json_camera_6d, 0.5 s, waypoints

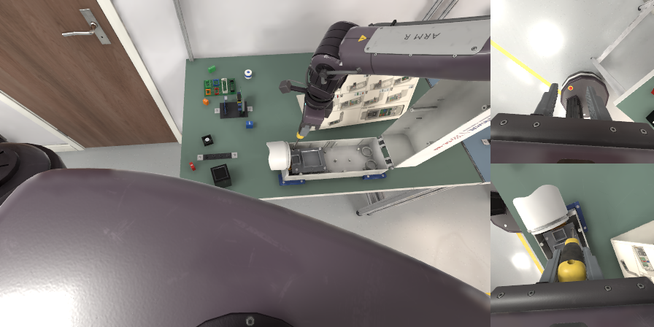R 183 -112 654, 0 41 91, 21 -89 40, 31. L -485 61 569, 0 41 91, 76 -59 27, 44. Base. Head 20 66. Camera 1600, 0 -41 -91
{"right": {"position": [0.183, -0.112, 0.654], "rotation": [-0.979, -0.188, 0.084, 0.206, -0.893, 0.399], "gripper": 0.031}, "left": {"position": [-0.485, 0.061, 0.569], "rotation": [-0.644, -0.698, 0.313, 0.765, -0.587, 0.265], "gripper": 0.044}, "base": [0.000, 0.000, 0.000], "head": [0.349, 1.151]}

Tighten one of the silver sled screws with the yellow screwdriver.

{"right": {"position": [0.182, -0.109, 0.657], "rotation": [-0.413, -0.833, 0.367, 0.911, -0.378, 0.168], "gripper": 0.000}, "left": {"position": [-0.486, 0.061, 0.569], "rotation": [-0.649, -0.690, 0.320, 0.761, -0.595, 0.259], "gripper": 0.044}, "base": [0.000, 0.000, 0.000], "head": [0.338, 1.149]}
